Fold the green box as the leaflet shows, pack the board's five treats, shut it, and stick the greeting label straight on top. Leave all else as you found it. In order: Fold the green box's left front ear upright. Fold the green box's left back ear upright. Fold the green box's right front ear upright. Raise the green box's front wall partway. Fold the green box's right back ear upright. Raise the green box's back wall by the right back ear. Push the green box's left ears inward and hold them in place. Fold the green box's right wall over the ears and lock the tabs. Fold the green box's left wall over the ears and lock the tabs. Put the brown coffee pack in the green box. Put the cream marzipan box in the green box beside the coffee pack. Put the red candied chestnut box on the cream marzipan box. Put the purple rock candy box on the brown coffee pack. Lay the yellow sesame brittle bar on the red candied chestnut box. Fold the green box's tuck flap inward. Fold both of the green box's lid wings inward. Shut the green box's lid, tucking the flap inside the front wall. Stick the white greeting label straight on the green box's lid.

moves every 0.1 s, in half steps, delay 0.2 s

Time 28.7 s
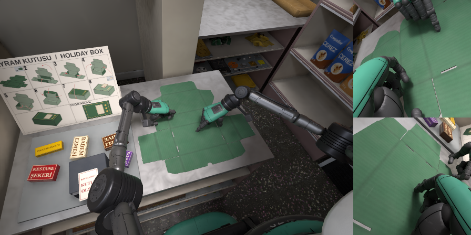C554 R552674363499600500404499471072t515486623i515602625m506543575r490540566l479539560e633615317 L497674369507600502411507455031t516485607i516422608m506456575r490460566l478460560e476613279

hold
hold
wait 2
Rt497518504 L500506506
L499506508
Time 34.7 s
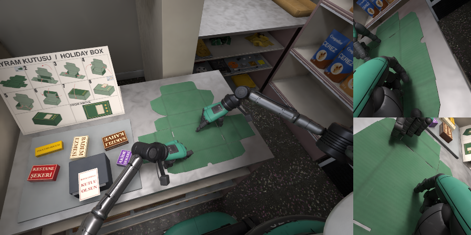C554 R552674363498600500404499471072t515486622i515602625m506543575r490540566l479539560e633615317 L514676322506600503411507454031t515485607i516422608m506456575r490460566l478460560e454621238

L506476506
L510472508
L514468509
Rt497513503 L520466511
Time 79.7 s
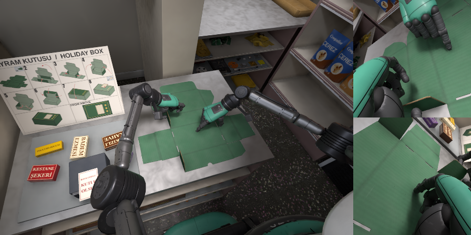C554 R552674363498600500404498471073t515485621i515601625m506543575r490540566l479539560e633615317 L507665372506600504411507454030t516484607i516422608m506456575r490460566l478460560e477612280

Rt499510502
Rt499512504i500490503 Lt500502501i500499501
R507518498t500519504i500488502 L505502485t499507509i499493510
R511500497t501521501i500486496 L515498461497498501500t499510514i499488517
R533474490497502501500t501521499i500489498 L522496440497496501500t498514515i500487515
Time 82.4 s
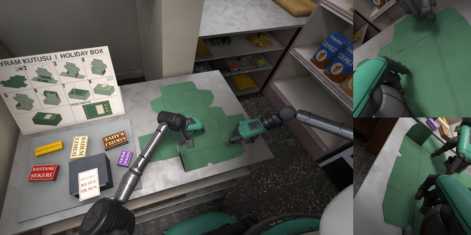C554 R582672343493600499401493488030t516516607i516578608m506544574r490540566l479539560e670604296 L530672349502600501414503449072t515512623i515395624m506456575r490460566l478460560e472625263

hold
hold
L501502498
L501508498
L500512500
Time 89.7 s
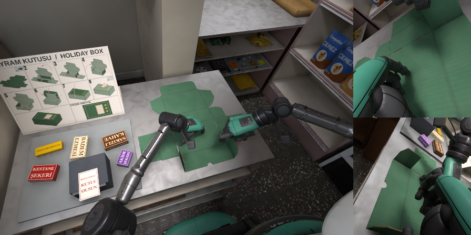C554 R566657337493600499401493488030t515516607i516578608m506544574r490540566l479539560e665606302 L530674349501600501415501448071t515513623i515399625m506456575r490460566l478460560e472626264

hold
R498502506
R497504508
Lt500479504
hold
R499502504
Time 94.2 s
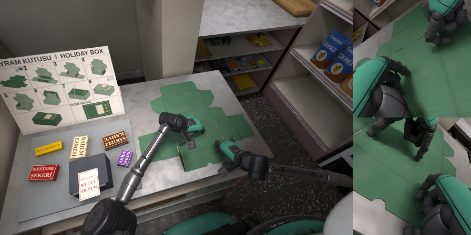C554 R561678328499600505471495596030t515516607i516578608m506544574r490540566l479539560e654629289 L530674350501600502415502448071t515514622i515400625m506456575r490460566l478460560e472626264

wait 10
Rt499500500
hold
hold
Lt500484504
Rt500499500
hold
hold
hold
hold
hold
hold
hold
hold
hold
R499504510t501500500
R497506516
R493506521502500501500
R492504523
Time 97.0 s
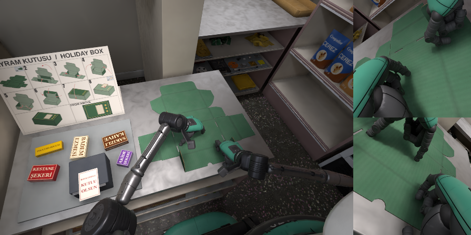C554 R561678328499600505471495596031t516515607i516578608m506544574r490540566l479539560e654629289 L530674350501600502415502448071t515514623i515400625m506456575r490460566l478460560e472626264

R496498520
R497492514
R498484512
R496476511t499502499 Lt500485503
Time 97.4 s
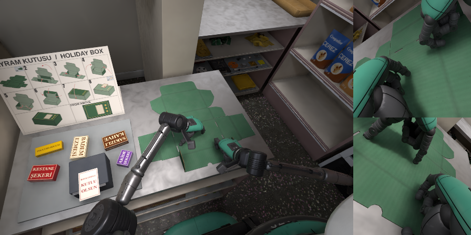C554 R560677330499600505471495595032t517514608i516578608m506544574r490540566l479539560e653629290 L530674350501600502415502448071t515514622i515400625m506456575r490460566l478460560e472626264

R496468513t499503499 Li502509502
R494466517
R494462525t499504498
R491458533 Lt500486503
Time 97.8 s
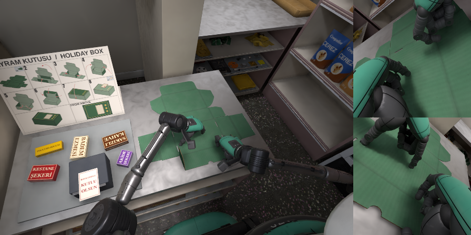C554 R560672331498600505471495595033t516513608i516578608m506544574r490540566l479539560e653629291 L530674350501600502415502448071t515514622i515400625m506456575r490460566l478460560e472626264

R489458540
R485466544t499504498 Lt500487503
R487484546
R487500544
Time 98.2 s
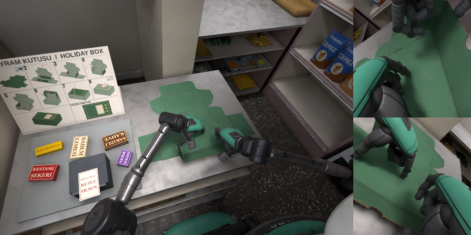C554 R559664336498600505471495595031t516515607i516578608m506544574r490540566l479539560e651628294 L530674350501600502415501447071t515514622i515400625m506456575r490460566l478460560e472626264

R487510544 Lt500488503
R488518542
R492520531t501500500 L499534497
R498506512t501499500 Li502508502
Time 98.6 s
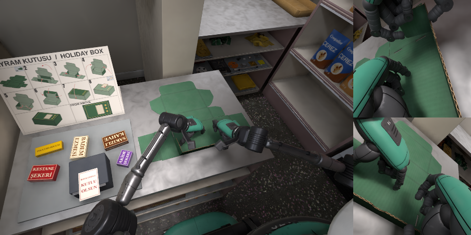C554 R556663343499600505471495596028t515518606i516578608m506544574r490540566l479539560e647628298 L530674350501600502415502448071t514514622i515400625m506456575r490460566l478460560e473626264

R506506481
R515516454500500500500t501498500 L497532495t499488503
R516536444
R516544446
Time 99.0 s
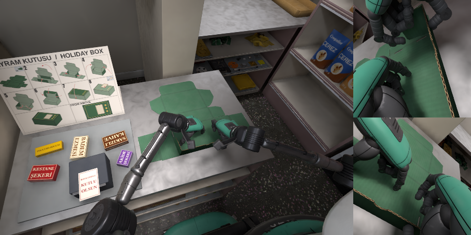C554 R556665343498600505471494595029t516517606i516578608m506544574r490540566l479539560e646628297 L530674350501600502415502448071t515515622i516401626m506456575r490460566l478460560e472626264

R513522454t500499500
R512486464e516492495 Lt499489503
R506450483
R501436498
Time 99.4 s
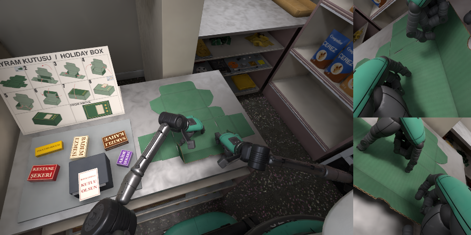C554 R560669331498600506471494595030t516516607i516578608m506544574r490540566l479539560e653629291 L530674350501600502415502448071t515515622i516401626m506456575r490460566l478460560e472626264

R498452506
Lt499490502
Li501507501
hold
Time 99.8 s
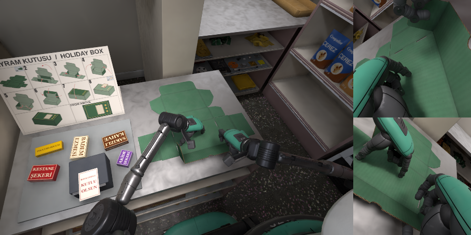C554 R560659330498600505471494595030t516516607i516578608m506544574r490540566l479539560e652627293 L531674350502600502415502448071t515515622i516402626m506456575r490460566l478460560e472626264

L497532495
Lt499492502i501508502
hold
Lt499492501
R499490508500486500500 Lt499492501
R499470516500460500500 Lt499492501
R506458532501438498500 Lt499493501
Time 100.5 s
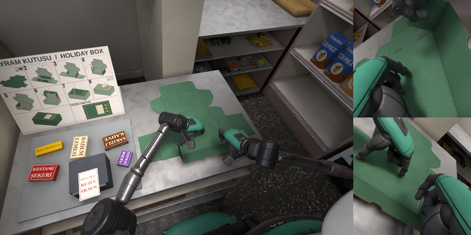C554 R560660330498600505471494595030t516516607i516578608m506544574r490540566l479539560e652627293 L530674350501600502415502448071t515514622i516401626m506456575r490460566l478460560e472626264

R521460551500430500500 Lt499494501
R540470577500432500500
R559482600499436502500
R562496618499440502500
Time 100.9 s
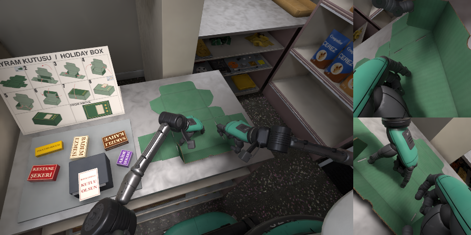C554 R563652337497600504434495575030t516516607i516578608m506544574r490540566l479539560e664612298 L530674350501600502415502448071t515514622i516401625m506456575r490460566l478460560e472626264

R547510630501442504500
R523522632501440504500
R496532625501440503500
R479538613502442501500
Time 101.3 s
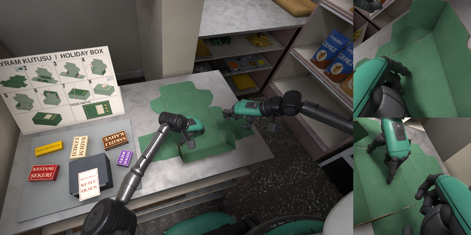C554 R573651357496600503411495546030t516516607i516578608m506544574r490540566l479539560e667605300 L530674350501600502415502448071t515514622i515401625m506456575r490460566l478460560e472626264

R477542595502452501500
R480542580502460501500
R485542571501464498500 Li500508501
R486552554501472498500
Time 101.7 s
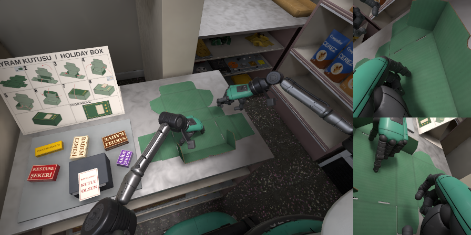C554 R571658380493600500401493508030t516516607i516578608m506544574r490540566l479539560e646611314 L530674350501600502415502448071t515515622i516401626m506456575r490460566l478460560e472626264

R491572533501486498500
R499576515503496499500 Li501508502
R502556507
R503532505
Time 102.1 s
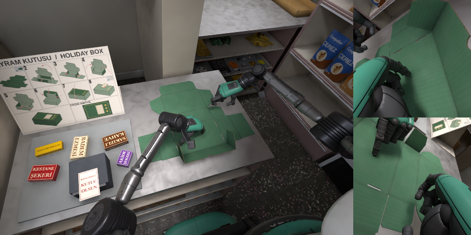C554 R568668390492600498401492488030t516516607i516578608m506544574r490540566l479539560e625609322 L530674350501600502415502448071t515515621i515401625m506456575r490460566l478460560e472626264

R501516504501500498500
hold
hold
hold
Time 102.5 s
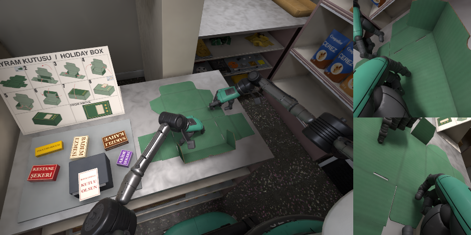C554 R568676390493600499401493488030t516516607i516578608m506544574r490540566l479539560e621610322 L530674350501600502415502448071t515515622i515401625m506456575r490460566l478460560e472626264

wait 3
R499504504
R498506506
R497508508
R500510506
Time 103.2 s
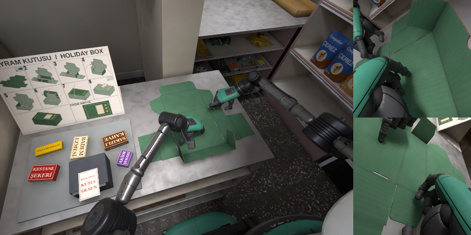C554 R568676390493600500401493488030t516516607i516578608m506544574r490540566l479539560e621610322 L530674350501600502415502448071t515515622i515401625m506456575r490460566l478460560e472626264

R499510504
R499510504
R499508504
R499502504
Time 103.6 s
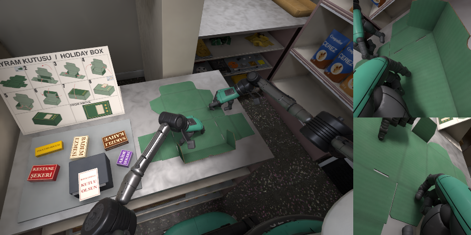C554 R568677391493600499401493488030t516516607i516578608m506544574r490540566l479539560e619610322 L530674350501600502415502448071t515515622i515401625m506456575r490460566l478460560e472626264

Rt499499500
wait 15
Lt500493501
hold
hold
hold
hold
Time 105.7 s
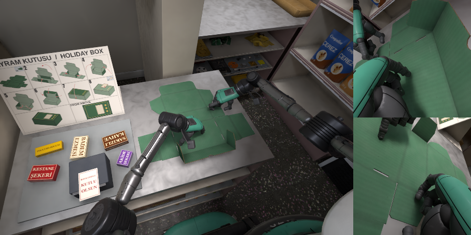C554 R568677391493600500401493488031t516515607i516578608m506544574r490540566l479539560e619610322 L530674350501600502415502448071t515515621i515401625m506456575r490460566l478460560e472626264

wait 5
R497506501
R494508500
R486508497498500499500
R482506496t501500500
R486500497
R492494499
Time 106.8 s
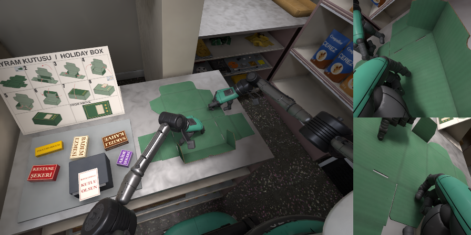C554 R567677390493600500401493488031t515515607i516578608m506544574r490540566l479539560e619610322 L530674350501600502415502448071t515515621i515401625m506456575r490460566l478460560e472626264

R494486500
R492480499
R490476499t502502499 Lt500493502
R485474499
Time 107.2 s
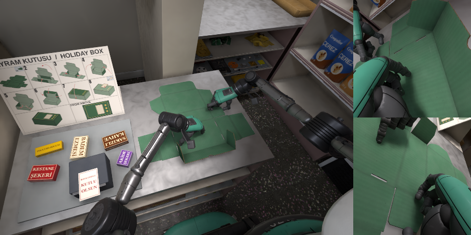C554 R566675390494600499401494488032t515514608i516578608m506544574r490540566l479539560e620610322 L530674350501600502415502448071t515515621i515401626m506456575r490460566l478460560e472626264

R480470497t502503499
R475466494
R467466491
R461472489
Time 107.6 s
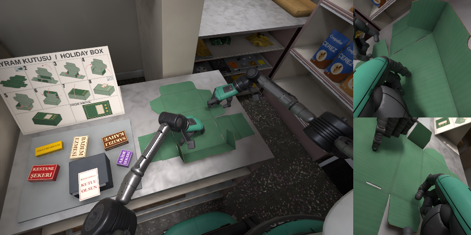C554 R564670390494600499401494488032t516514608i516578608m506544574r490540566l479539560e622610322 L531674350502600502415502448072t515516621i515402626m506456575r490460566l478460560e472626264

R454486487t502502499 Lt501493501i502507501
R448502485 Lt501492501
R441516482
R437530479t501499500 Lt501492502
